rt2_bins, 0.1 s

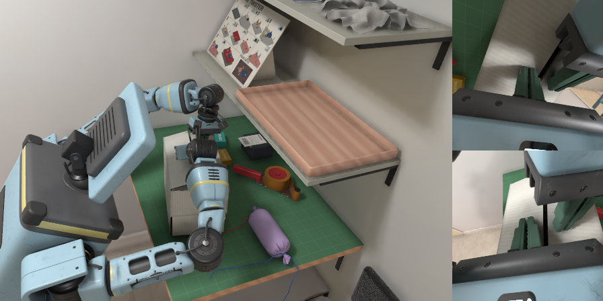R 501 153 1074, 0 83 -56, 100 0 0, 3. L 558 149 1068, -19 -11 -98, -98 -8 20, 3. Base. Camera 149 -892 1861, 36 73 -58, 92 -39 7

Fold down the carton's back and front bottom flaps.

0 129 128 124 128 128 128 239 127 128 125 128 125 129 240 128 128 128
